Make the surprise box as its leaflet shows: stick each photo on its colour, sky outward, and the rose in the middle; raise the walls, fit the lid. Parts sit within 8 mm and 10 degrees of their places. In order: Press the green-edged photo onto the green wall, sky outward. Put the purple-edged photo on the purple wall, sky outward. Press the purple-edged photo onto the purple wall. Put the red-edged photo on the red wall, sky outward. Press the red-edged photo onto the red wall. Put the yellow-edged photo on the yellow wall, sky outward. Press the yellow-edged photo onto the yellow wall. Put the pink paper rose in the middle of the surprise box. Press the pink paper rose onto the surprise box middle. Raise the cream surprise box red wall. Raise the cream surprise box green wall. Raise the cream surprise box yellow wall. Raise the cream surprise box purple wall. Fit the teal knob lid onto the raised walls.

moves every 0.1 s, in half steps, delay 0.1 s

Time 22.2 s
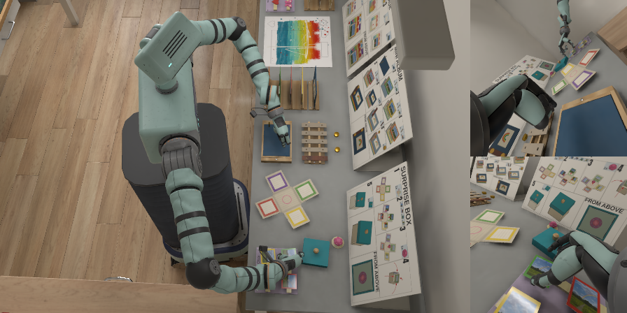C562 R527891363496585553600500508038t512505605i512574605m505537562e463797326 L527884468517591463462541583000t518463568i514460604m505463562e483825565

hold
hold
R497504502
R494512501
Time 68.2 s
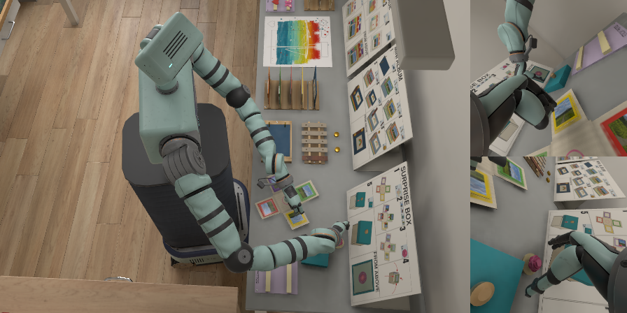C562 R570890376521597486555500583081t512491604i520588605m505589605e485820342 L535893401521591465452541578000t518463568i515460604m505463562e485842498

R498512501t500515501i500486501m500488500 L498516501e503494489
R497518502t500513500i500488500m500488500 L497520502e502492487
R497518504t500506500i500489500m500488500 L497518504e499494487
R499514503t500506500i500496500m500489500 L498514501e499494487
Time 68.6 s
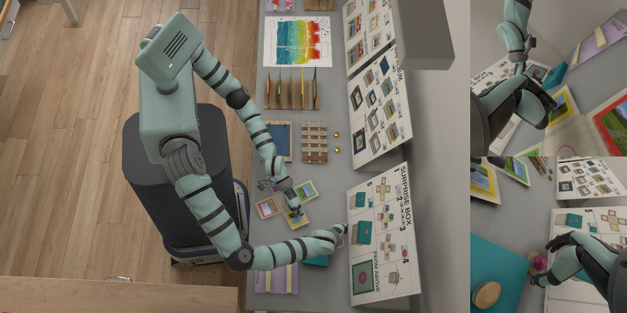C562 R570894376521597486555500583056t512506604i520573605m505577605e485822343 L535897401522591465452541578000t518463568i515460604m505463562e485841496

R498508501t500504500i500496500m500495500 L498510501e500494488
R497502502t500502500i500499500m501500500 Le501496493
Rt501510499i500494499m500497499 L497504504i499497501
Rt500501500i500499500m500498500 Li499497501
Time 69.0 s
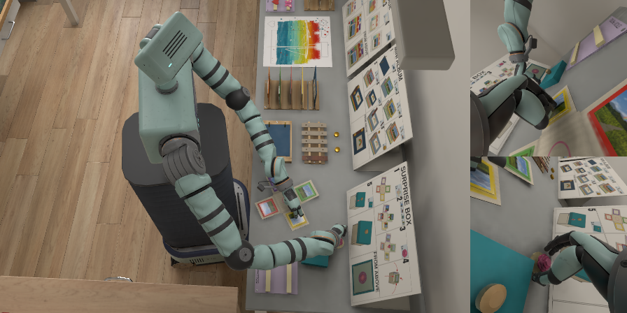C562 R570896376522597486555500583047t513510604i520569605m506570605e486824344 L535898401522591465452541577000t518463568i515460604m505463562e485840495

Rt500508499i500496499m500495499
Rt500497500i500502500m500500501
Rt500501500i500498500m500498500
Rt500503501i500496501m500493501
Ri500492501m500495500 Li500499501
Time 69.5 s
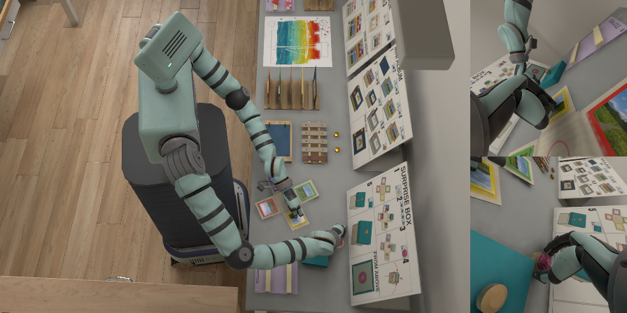C562 R570896376521597486555500583040t513514604i520566605m505567605e486824344 L535898401521591465452541577000t518463568i514459605m505463562e485840495

Rt500504500i500495500m500495500
Rt500505500i500494500m500495500 Li500501500
Rt500502499i500498499m500498499 Li500502499
L501502502
